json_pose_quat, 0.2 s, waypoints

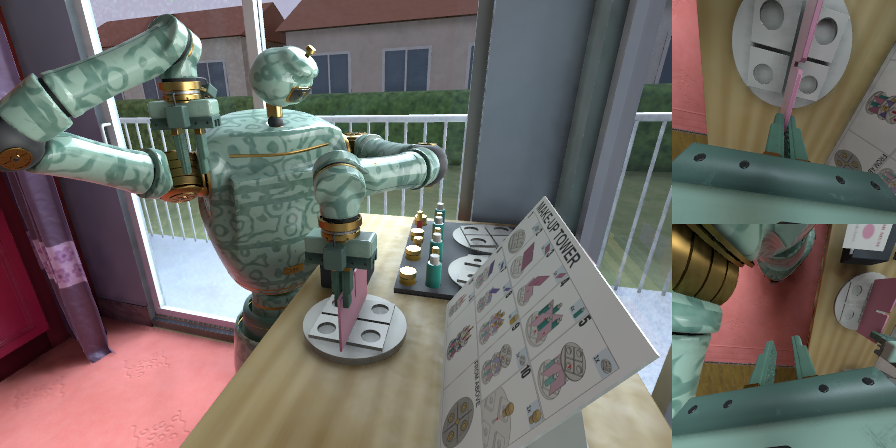R 272 -219 330, 0 0 -100, 50 87 0, 23. L 532 -52 122, 3 -1 -100, 73 68 1, 4. Base. Camera 989 -305 469, -82 44 -37, 49 87 -4
{"right": {"position": [0.272, -0.219, 0.330], "rotation": [0.001, 0.258, 0.966, 0.002], "gripper": 0.023}, "left": {"position": [0.532, -0.052, 0.122], "rotation": [0.014, 0.397, 0.918, 0.001], "gripper": 0.004}, "base": [0.000, 0.000, 0.000]}

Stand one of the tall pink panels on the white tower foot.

{"right": {"rotation": [0.000, 0.258, 0.966, 0.002]}, "left": {"position": [0.529, -0.051, 0.123], "gripper": 0.000}}
